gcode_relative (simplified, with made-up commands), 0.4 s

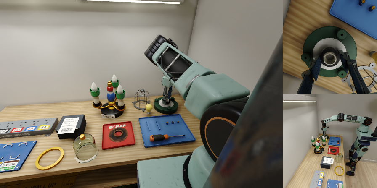R 675 -114 65, 0 0 -100, -68 73 0, 53. Base. Camera -87 187 580, 85 -13 -51, -14 -99 2

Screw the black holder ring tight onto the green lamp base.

G91 G1 X0.5 Y0.8 Z-0.3 A0.1 B0.0 C-0.6 S65.5
